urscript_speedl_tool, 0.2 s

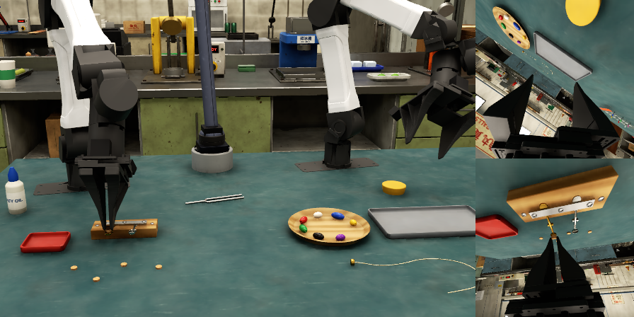R -211 344 746, 3 83 -55, 100 2 8, 9. L 366 275 948, -25 68 -69, 90 43 10, 75. Camera 390, 0 30 95, 100 0 0

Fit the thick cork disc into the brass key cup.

speedl(in_tool([-0.004, -0.001, 0.009, 0.00, -0.01, 0.02]), a=5) # right
rq_move(229) # right
speedl(in_tool([0.000, 0.000, 0.000, 0.00, 0.00, 0.00]), a=5) # left
rq_move(0) # left
